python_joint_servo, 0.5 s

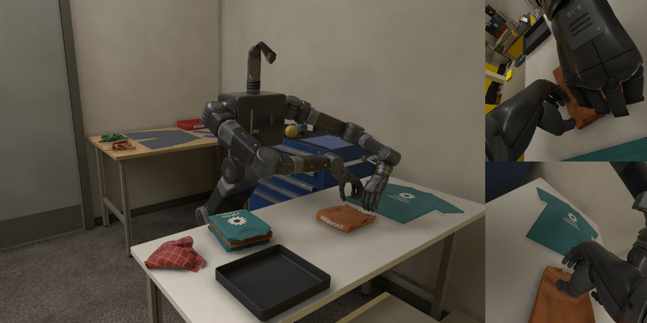R joints 64 -5 -86 72 65 -44 -4, 396 245 870, 2 10 -99, 17 98 10, 34, tips 15 22 124, 21 72 125, 4 72 125, -13 72 122, -28 74 109. L joints 61 45 -68 74 98 -70 -66, 504 247 868, -1 10 -99, -9 99 10, 34, tips 15 -22 124, 21 -71 125, 4 -72 125, -13 -72 122, -28 -74 109. Torso joints 342. Base. Camera 1323 -1035 1482, -77 57 -29, 59 81 2
right.servo_j([1.109, -0.093, -1.504, 1.261, 1.130, -0.776, -0.072])
right.gripper.move(0.034)
right.move_thumb(0.015, 0.022, 0.124)
right.move_index(0.021, 0.072, 0.125)
right.move_middle(0.004, 0.072, 0.125)
right.move_ring(-0.013, 0.072, 0.122)
right.move_little(-0.028, 0.074, 0.109)
left.servo_j([1.069, 0.783, -1.182, 1.283, 1.713, -1.225, -1.145])
left.gripper.move(0.034)
left.move_thumb(0.015, -0.022, 0.124)
left.move_index(0.021, -0.071, 0.125)
left.move_middle(0.004, -0.072, 0.125)
left.move_ring(-0.013, -0.072, 0.122)
left.move_little(-0.028, -0.074, 0.109)
torso.move(0.342)
base.move(0.000, 0.000, 0.000)

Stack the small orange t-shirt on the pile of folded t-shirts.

right.servo_j([1.088, 0.099, -1.488, 1.462, 1.126, -0.764, -0.071])
right.gripper.move(0.038)
right.move_thumb(0.015, 0.020, 0.124)
right.move_middle(0.004, 0.073, 0.125)
right.move_ring(-0.013, 0.074, 0.122)
right.move_little(-0.028, 0.077, 0.109)
left.servo_j([1.103, 0.675, -1.216, 1.305, 1.625, -1.225, -1.020])
left.gripper.move(0.038)
left.move_thumb(0.015, -0.020, 0.124)
left.move_index(0.021, -0.073, 0.125)
left.move_middle(0.004, -0.073, 0.125)
left.move_ring(-0.013, -0.074, 0.122)
left.move_little(-0.028, -0.075, 0.109)
